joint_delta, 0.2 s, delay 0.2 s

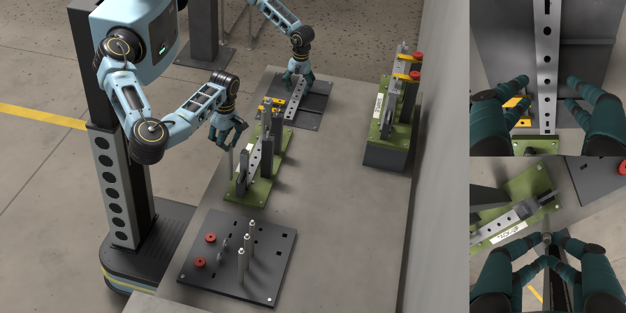R joints 64 50 -80 128 -110 93 13, 354 -141 177, 0 -1 -100, -45 -89 1, 8, tips 19 -13 129, 19 11 130, -19 4 128, -19 -5 128. L joints 55 62 -80 83 -104 67 22, 466 385 51, 0 0 -100, 100 -1 0, 50, tips 18 33 131, 19 -33 131, -19 -33 131, -19 33 131. Torso joints 808. Base. Camera 779 -1359 1319, -23 70 -68, 95 31 0

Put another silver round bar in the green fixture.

R525225472337479544605492t500525486i500465475m500471478r500530477 L500501500502500499500501t500500500i500500500m500499500r500501500 B500500500
